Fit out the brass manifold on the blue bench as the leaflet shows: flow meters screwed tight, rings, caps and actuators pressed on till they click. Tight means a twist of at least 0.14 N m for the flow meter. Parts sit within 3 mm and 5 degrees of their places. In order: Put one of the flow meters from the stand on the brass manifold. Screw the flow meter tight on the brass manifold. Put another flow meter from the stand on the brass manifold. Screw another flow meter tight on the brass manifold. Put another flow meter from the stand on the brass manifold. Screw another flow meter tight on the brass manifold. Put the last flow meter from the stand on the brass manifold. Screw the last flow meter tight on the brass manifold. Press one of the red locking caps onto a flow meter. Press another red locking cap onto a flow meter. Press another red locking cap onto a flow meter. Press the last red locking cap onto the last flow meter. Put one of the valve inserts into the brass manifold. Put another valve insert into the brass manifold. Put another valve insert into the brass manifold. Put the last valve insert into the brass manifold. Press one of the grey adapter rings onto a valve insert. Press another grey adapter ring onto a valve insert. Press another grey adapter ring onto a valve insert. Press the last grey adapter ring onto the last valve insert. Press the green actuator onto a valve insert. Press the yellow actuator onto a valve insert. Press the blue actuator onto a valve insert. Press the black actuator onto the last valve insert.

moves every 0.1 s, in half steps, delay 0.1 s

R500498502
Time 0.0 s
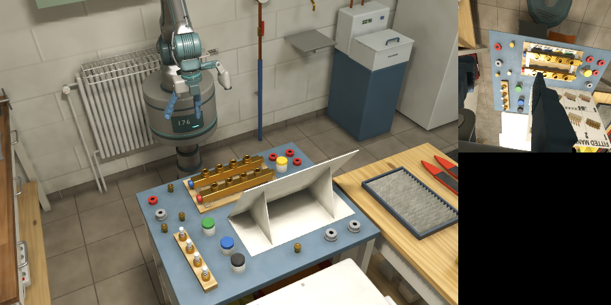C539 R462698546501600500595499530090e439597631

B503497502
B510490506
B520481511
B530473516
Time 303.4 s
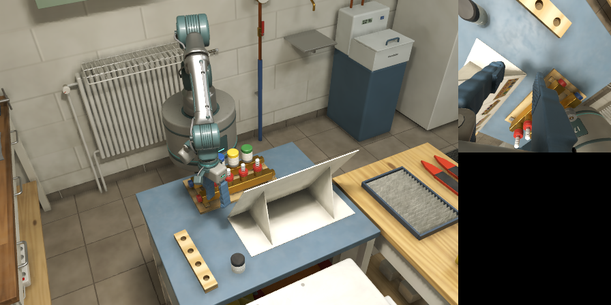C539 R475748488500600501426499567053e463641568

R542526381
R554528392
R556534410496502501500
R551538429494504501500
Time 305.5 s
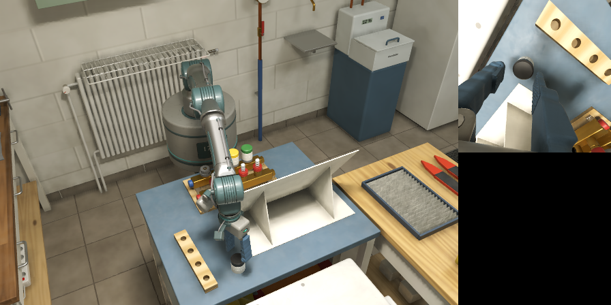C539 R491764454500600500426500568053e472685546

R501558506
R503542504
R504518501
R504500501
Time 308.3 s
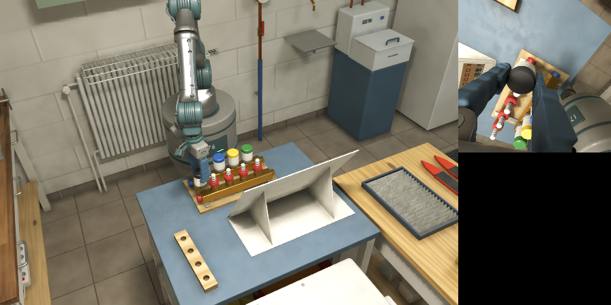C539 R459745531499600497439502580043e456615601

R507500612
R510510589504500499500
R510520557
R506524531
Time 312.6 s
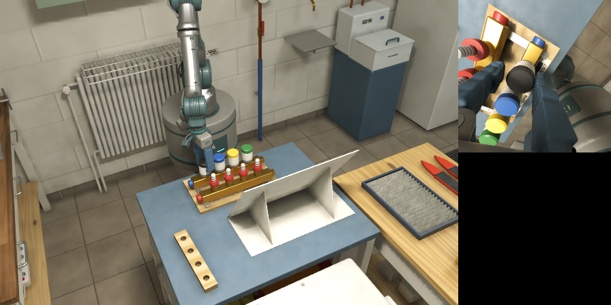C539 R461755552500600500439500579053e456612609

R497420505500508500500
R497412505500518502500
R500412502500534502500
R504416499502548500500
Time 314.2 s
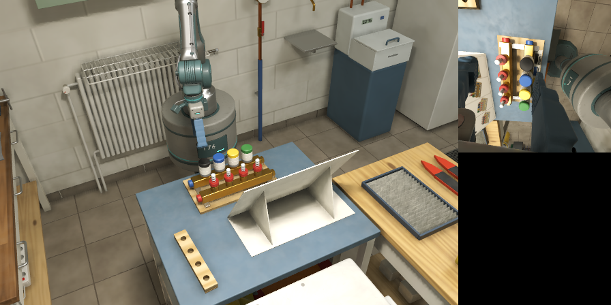C539 R461723552500600500475500597088e454607631

hold
hold
hold
hold
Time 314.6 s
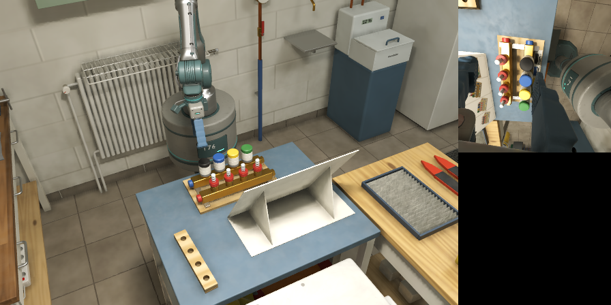C539 R461723552500600500475500597088e454607631

done
